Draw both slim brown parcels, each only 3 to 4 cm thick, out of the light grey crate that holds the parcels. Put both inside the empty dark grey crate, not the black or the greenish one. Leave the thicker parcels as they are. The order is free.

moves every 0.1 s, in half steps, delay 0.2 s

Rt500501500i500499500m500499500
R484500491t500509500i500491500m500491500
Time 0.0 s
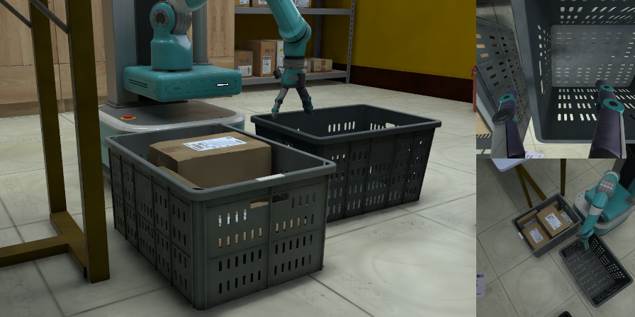C516 R540566603500600500583500555106t500437622i510562623m490562623e502459623

R461500480500500502500t500512500i500488500m500488500
R440498469498500502500t500511500i500489500m500489500
R424498460498500502500t500508499i500490499m500490499
R414500455498500504500t500507499i500496499m500496499
R413500453498500506500i500496500m500496500
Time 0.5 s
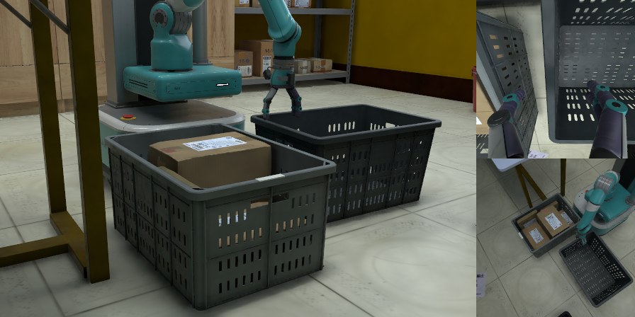C516 R530566598499600499583501555087t500449623i510550624m490550624e498457620

R411498453498500506500t500501501i500496500m500496500
R411498453496500504500t500513501i500485500m500485500
R409498451496500504500t500500501i500498500m500498500
R409498451498500506500t500499499i500503500m500503500
R411500451498500506500
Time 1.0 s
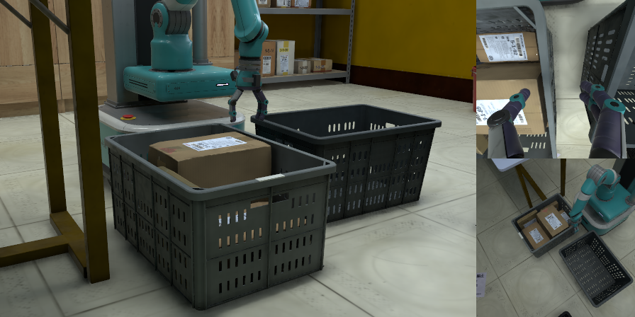C516 R505566586497600497583504555066t500459623i510539623m490539623e487452612

R411500453
R409498451496500504500
R409498451496500506500
R409498451498500506500
R411498451498500506500
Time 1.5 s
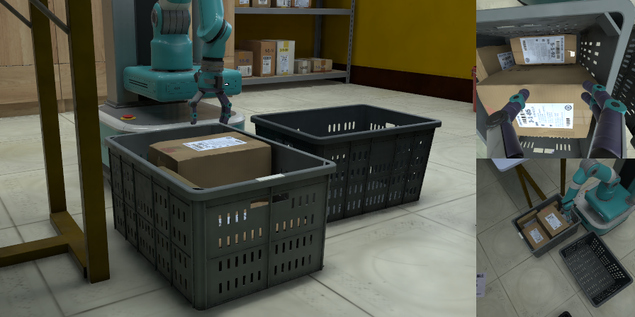C516 R480565573494600495583508555075t500455622i510544623m490544623e472450603

R411498451496500506500
R411498451496500506500
R416500455
R424500460498502504500
R438498464498502504500
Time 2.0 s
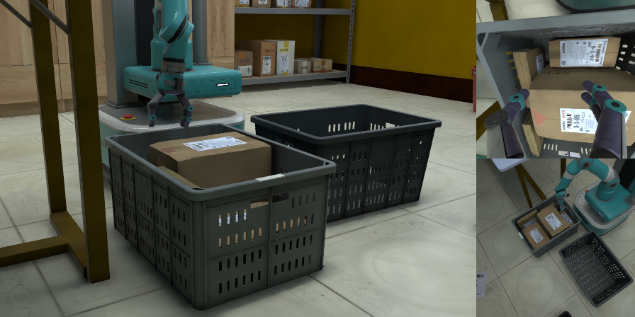C516 R456565560490599493583512555075t500454622i510544623m490544623e458452597

R452498471498500504500
R469500482
R486500493
hold
hold
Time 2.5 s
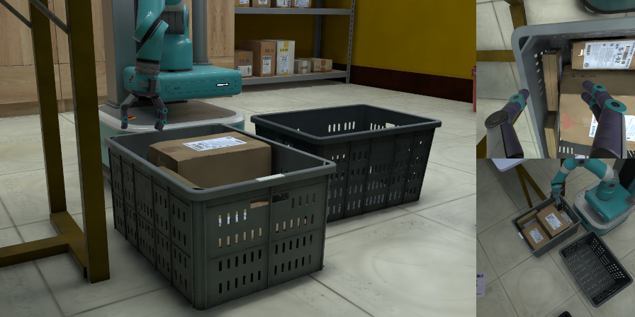C516 R442565553488599492583514555075t500454622i510544623m490544623e449454594

Ri500499500m500499500
Ri500482500m500482500
Ri500478500m500478500
Ri500479500m500479500
Ri500484499m500484499
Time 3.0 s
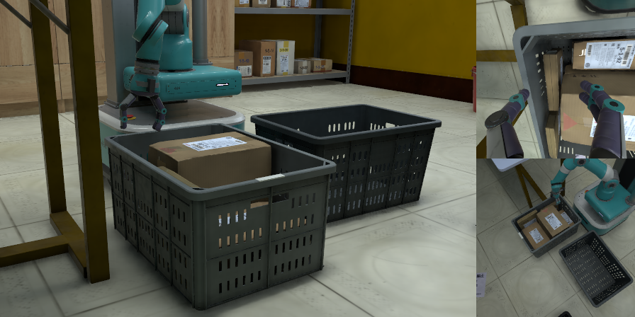C516 R442565553488599492583515554072t500455622i510541623m490541623e449454594

hold
hold
Ri500498500m500498500
hold
hold
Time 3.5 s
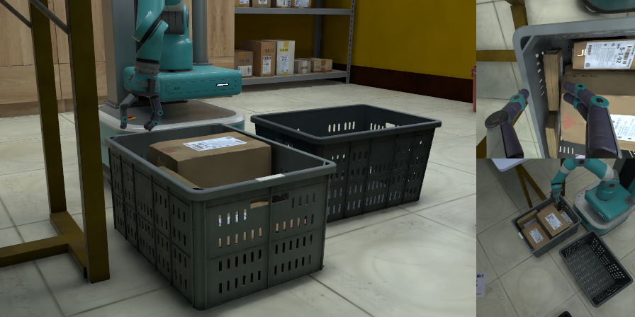C516 R442565553488599492583515554049t500454622i510517623m490517623e449454594

R500540494
R501576488
R501582490
R498572496
R498558498
R498544498
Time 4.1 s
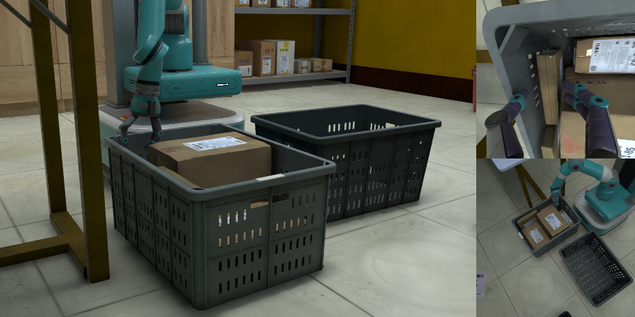C516 R442577551488599492583514554048t500454622i510517623m490517623e449464587

R500534500
R500530500
R500526498
R500520500
R500510500
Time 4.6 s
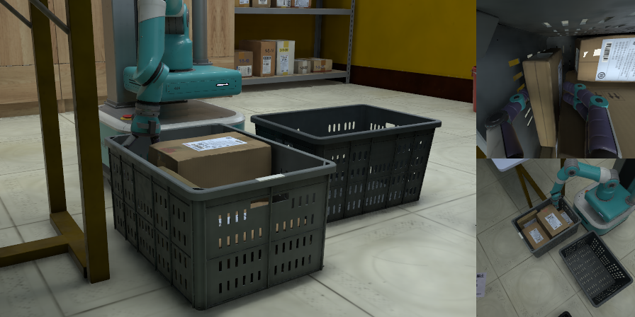C516 R442590551488599492583515555048t500454622i510517623m490517623e449473582

R500504500
Rt500500501
Rt500498501
Rt500503501i500493500m500493500
Rt500502500i500477490m500477490
Rt500512499
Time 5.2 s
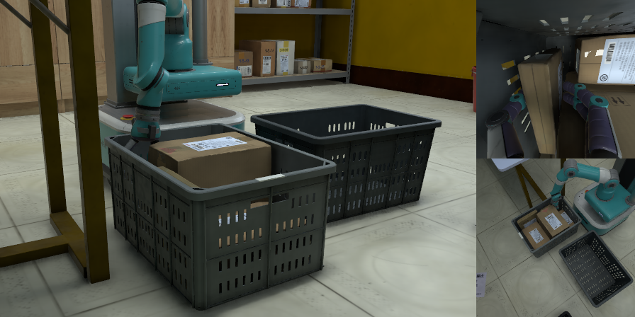C516 R442593551488599492583515554049t500454623i510517623m490517623e449476581

Rt500518497i500481489m500481489
Rt500524496i500480486m500480486
Rt500528494
Rt500532493
Rt500534494
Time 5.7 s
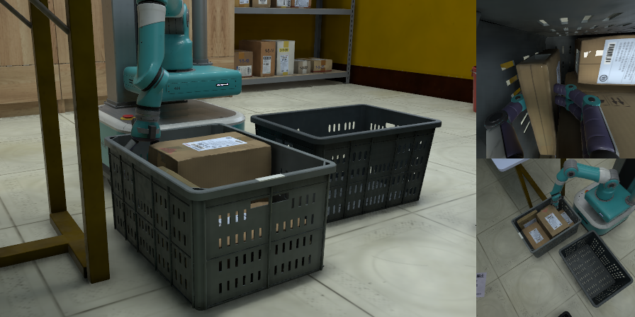C516 R442593551488599492583514555031t500458621i510503618m490503618e449476581

Rt500532495
Rt500531496
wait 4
R500496498
hold
hold
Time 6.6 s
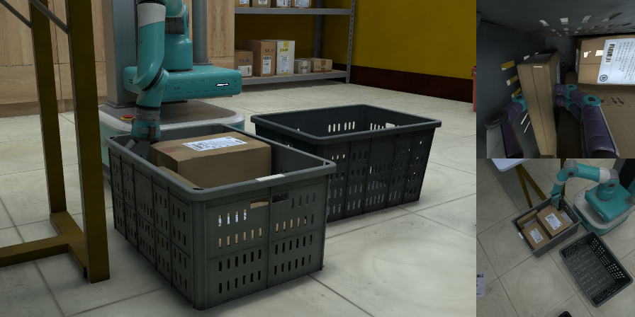C516 R442593551488599492583514555030t500459621i510503618m490503618e449476581

hold
R500476500
R500450498
R498428498500500498500
R500412498
R500400498502498498500
